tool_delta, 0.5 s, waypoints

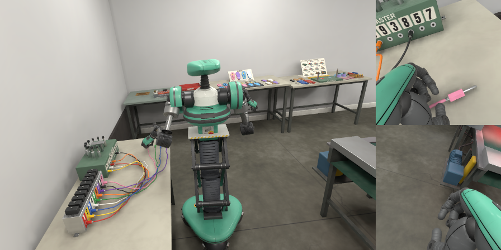R 495 733 1861, -9 94 32, 99 12 -8, 7, tips 18 31 106, 18 63 108, 6 43 74, -10 40 66, -22 39 60. L -426 920 1687, -8 94 32, 97 0 26, 8, tips 18 -31 106, 18 -63 108, 7 -44 74, -10 -40 66, -21 -39 59. Base. Camera 1766, -4 40 91, 100 9 0

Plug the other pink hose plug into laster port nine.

R500500500500500500501t500500501i500500500m500500500r500500499l500500500 L498492535500500499499t500500500i500500500m500500500r500500500l500500500 B500500500
